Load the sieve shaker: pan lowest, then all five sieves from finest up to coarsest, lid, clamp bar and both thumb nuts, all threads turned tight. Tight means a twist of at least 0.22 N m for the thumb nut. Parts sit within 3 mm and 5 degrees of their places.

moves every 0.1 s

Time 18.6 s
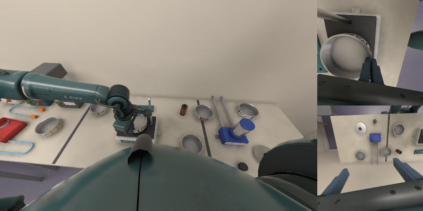C550 R610506318500600499401500488110e548468278 L468613307500600500474500403004e399534293 E493550

L500509500
L500508500
L500505500
hold
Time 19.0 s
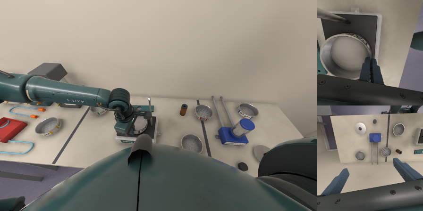C550 R610506318500600499401500488110e548468278 L468615307500600501474501403004e399536293 E493550

hold
L499501499499500501520
hold
hold
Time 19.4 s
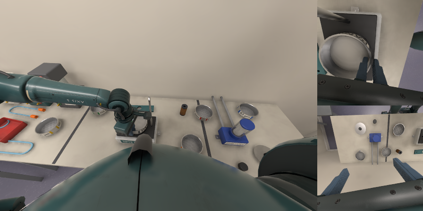C550 R609506318500600499401500488110e548468278 L468616307500600500474500403018e399536293 E493550

hold
hold
hold
R500500500500500500460 L500498501
R500500500500500500460 L500490501e501490500
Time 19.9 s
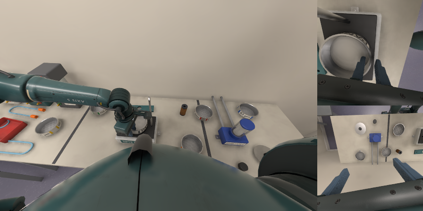C550 R609506318500600499401500488105e548468278 L468615307500600500474500403024e399536293 E493550

R500500500500500500460 L499480499e496486497
R500500500500500500460 L494477492e489487492
R500500500500500500460 L485479486500500500512e482488486
R500500500500500500460 L471489481e471492476
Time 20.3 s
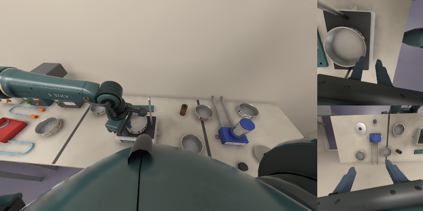C550 R610506318500600499401500488069e548468278 L463605302500600501474501403033e395530289 E493550

R500500500500500500463 L458499479e462499465
L452506489e461502460
L450509503
R500500500 L451511515
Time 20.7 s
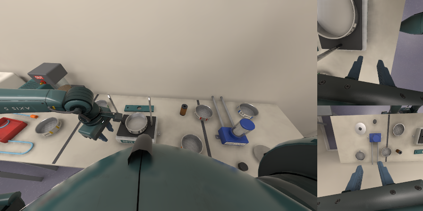C550 R610506318500600499401500488036e548468278 L442608300500600500474500403036e379530273 E493550

L453512522
L455512527
L458512531
L462511536500499500500
